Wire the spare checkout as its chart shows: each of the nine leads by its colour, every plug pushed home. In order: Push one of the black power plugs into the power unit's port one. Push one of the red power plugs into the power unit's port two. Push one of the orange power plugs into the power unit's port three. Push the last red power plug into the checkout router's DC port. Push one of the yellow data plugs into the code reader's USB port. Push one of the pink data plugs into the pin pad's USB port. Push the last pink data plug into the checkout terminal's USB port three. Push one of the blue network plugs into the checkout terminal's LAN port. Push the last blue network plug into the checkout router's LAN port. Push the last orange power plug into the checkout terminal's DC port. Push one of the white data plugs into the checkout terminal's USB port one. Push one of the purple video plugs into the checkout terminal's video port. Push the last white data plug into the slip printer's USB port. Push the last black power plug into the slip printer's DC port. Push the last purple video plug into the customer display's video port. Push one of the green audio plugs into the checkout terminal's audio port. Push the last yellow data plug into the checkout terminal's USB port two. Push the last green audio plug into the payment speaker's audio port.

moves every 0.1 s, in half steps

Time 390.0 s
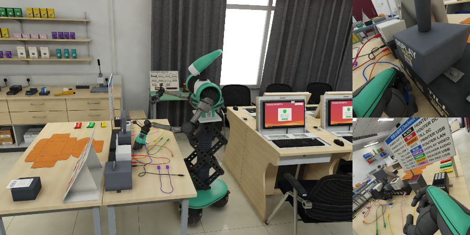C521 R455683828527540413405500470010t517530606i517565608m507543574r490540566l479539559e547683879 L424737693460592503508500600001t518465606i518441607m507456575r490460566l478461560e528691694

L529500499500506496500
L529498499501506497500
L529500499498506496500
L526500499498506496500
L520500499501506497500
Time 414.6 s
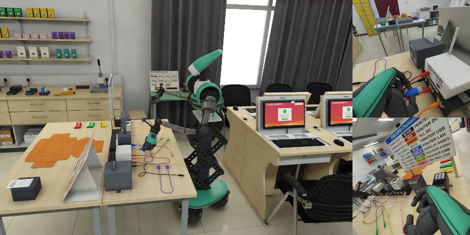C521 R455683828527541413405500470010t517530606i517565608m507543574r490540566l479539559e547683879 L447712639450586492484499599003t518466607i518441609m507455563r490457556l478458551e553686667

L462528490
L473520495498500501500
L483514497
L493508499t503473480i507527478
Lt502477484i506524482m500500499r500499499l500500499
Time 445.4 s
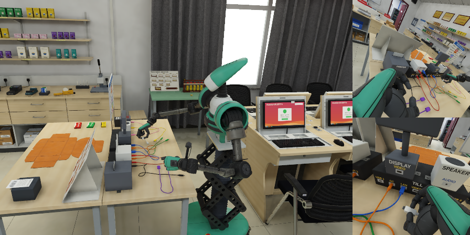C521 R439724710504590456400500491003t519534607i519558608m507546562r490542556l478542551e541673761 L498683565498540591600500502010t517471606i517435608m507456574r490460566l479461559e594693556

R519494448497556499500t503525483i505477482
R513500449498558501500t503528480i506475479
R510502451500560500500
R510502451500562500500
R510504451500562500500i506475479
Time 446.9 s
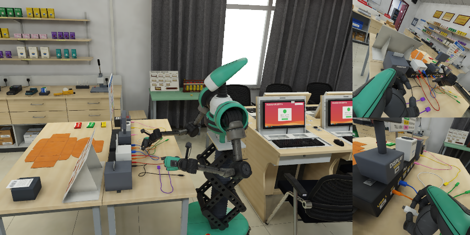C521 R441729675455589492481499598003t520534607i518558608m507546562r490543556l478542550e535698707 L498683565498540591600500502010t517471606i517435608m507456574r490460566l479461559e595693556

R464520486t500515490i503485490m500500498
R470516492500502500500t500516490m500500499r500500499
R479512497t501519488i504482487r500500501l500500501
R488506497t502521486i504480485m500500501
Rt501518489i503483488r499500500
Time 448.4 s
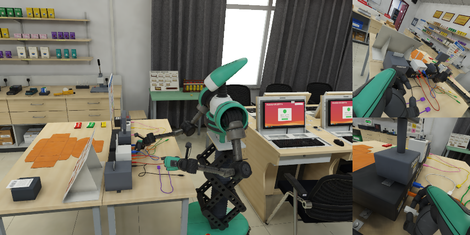C521 R430733672452588494478494597003t520534606i518558608m507546562r489543555l477542550e527694700 L498683565498540591600500502010t517471606i517435608m507456574r490460566l479461559e595693556

hold
hold
R498498501
hold
R493498499
R488498499
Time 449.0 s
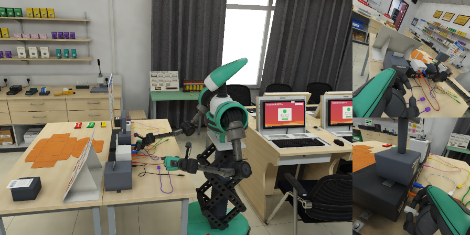C521 R429733672452588494478494597003t519534606i518558608m507546562r489543555l477542550e527693700 L498683565498540591600500502010t517471606i517435608m507456574r490460566l479461559e595693556

R488498497500506500500
R488496497500512500500t500514492i503485490r500500501l501499500
R487496495500518500500t501517490i504482488
R484496494501520502500t502519489i504480486
R483498493498518501500t505522487i505478483e472472474
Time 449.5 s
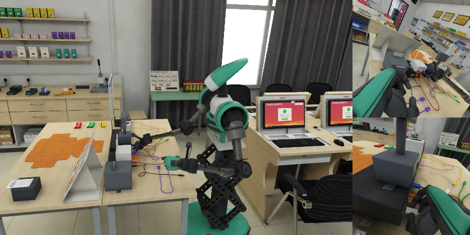C521 R427732672452588501491494599003t515534606i518559609m507546562r489543556l478542551e523690694 L499683565498540591600500502010t517471606i517435608m507456574r490460566l479461559e595693556

R482498495498516501500t506524484i506476480e471472481
R480496496500510500500t507526482i506474477e473474486
R481498498500506500500e479478488
Re486484494
Ri506474479
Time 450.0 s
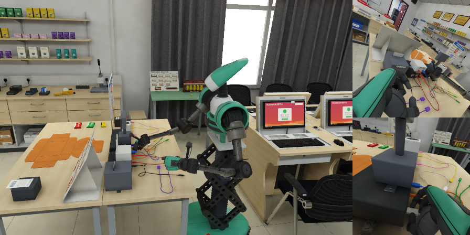C521 R425732672452588504498495600003t513535605i518559609m507546562r489543556l478542551e519685692 L499683565498540591600500502010t517471606i517435608m507456574r490460566l479461559e595693556

hold
hold
R489498501t504514492i503484491 L497506490497500499500t499506501i499495500
R495498503t501500500i500499500 L500512478493498499500
Rt500499500i500501500 L507522459486496498500t500505500
R496496502t500498500i500502500 L512532443479496499500
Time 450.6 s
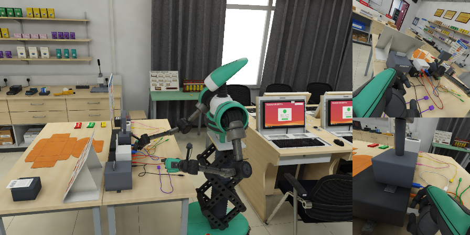C521 R425732672452588503497495600003t513534606i518559609m507546562r489543556l478542551e519686692 L499686560497545589600500504017t517476607i517431608m507456574r490460566l479461559e595692554

R501492502t500497500i500503499 L518542422472494498500
R505486502t500497499i500503499 L522548407468492498500
R511476504t500496500i500503500 L525554399463492498500
R515462504500498500500t502498500i500503500m500499504r500499502l500499501 L525556395462492496500
R522444509501492502500t503500501m500498507r500498506l501498505 L525554395462492496500
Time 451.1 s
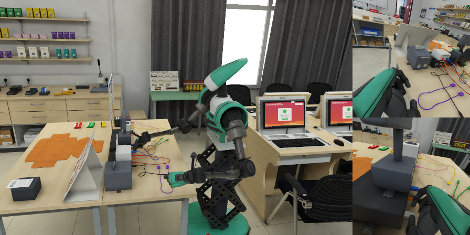C521 R426728672452588503497495600010t513530605i518563609m507546562r489543556l478542551e520687695 L504698538493566575600500509018t517476606i517430608m507456574r490460566l479461559e598687549

R531430514500486504500t504501500i500500499m500499508r500499504l501499504 L523552400464492495500
R541412520499480507500t503500500m500499507r500498506l501499506 L522546416469494495500
R548402526498474510500t502500500m500500505r500499505e527524578 L518536431474494497500
R552394530496468511500r501498503l500499504e525516588 L510526453481496498500
R553396532496464511500m500500502r500500502l500500502 L506516471488498497500
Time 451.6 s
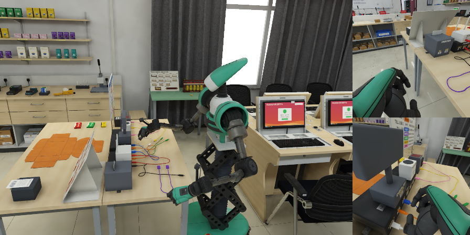C521 R436706677447585494481495598009t517530606i518564608m507543573r490540565l479539558e527693712 L509711515491583555599500515018t517476606i517430608m507456574r490460566l479461559e599683545

R552406535494458512500r500500501 L502506486
R550422540493454512500
R548446544489448514500
R544466545487442515500
R542484546485438514500e610468636 L501500502
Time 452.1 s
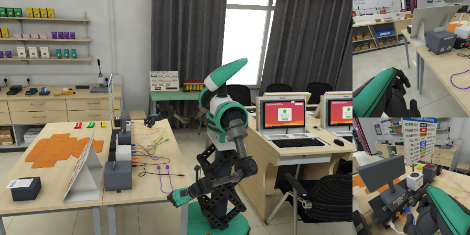C521 R450686686446576462439497579009t517530606i518564608m507543574r490540566l478539559e542694738 L509712512492585551599500516018t517476606i517430608m507456574r490460566l479461559e599683544

R541494547480434514500e623444634
R541500547479432512500e623426621
R541502547478434509500e606412600
R534500543478444506500
R526498541480452505500
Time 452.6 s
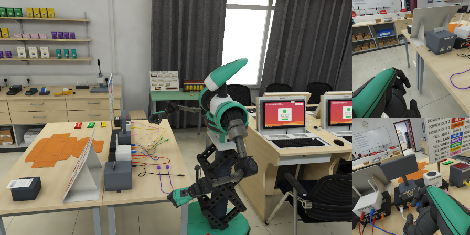C521 R462685696473562426406499533009t517530606i518564608m507543574r490540566l478539559e570675766 L509712512492585551599500516018t517476606i517430608m507456574r490460566l479461559e599683544

R520500537481458502500e526444534
R519500540482458500500e515500499
R524500540481452498500e504548471
R528498535479448499500e487552469
R526498532481450498500
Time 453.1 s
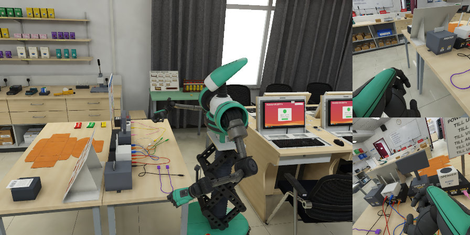C521 R470684704506549413400500493009t517530606i518564608m507543574r490540566l478539559e573674766 L509712512492586551599500516018t517476606i517430608m507456574r490460566l479461559e599683544

R522500527486460498500
R516500519489470496500
R512502512494482496500
hold
R501500502
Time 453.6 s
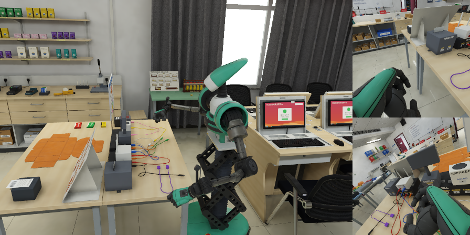C521 R475684709527541413404500471009t517530606i518564608m507543574r490540566l478539559e568676765 L509712512492586551599500516018t517476606i517430608m507456574r490460566l479461559e599683544

hold
hold
B500499500
B500495500
B500488500
B500480500
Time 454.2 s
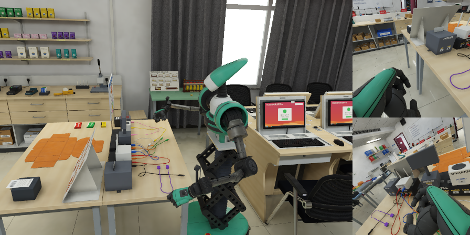C521 R474683710527542413404500471009t517530606i518564608m507543574r490540566l478539559e567676767 L509713514492585552599500516018t517476606i517430608m507456574r490460566l479461559e598683546

B500473500
B500467499
B500462499
B500456499
B500451500
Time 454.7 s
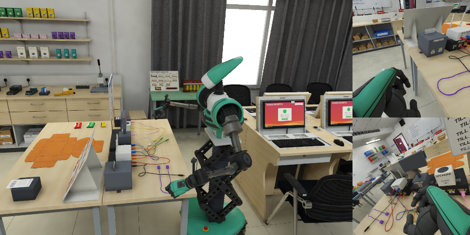C521 R471683728527541413404500471009t517530606i518564608m507543574r490540566l478539559e564676785 L506712532492585551599500516018t517476606i517430608m507456574r490460566l479461559e595683564

B500446500
B500443499
B500440499
B500438499
B500437499
